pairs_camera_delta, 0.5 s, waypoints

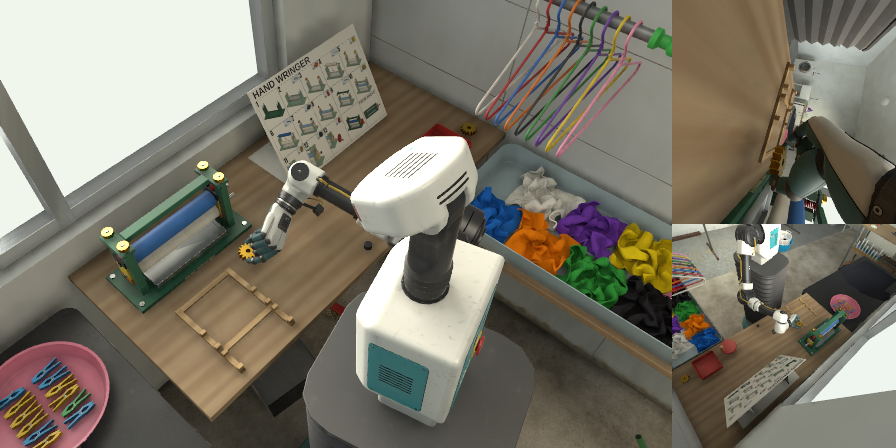R -215 68 1483, -83 46 33, 18 77 -61, 24, tips 15 19 124, 15 72 125, 6 45 63, -10 43 56, -22 42 51. Base. Camera 1255, 0 -62 -78

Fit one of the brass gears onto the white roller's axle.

position x=+1 y=-39 z=+19 rotation rx=-18.0 ry=+11.4 rz=+8.2 grip=-15 thumb thumb_x=+2 thumb_y=+22 thumb_z=-5 index index_x=+3 index_y=-22 index_z=-6 middle middle_x=+0 middle_y=+0 middle_z=+0 ring ring_x=+0 ring_y=+0 ring_z=+0 little little_x=+0 little_y=+0 little_z=+0
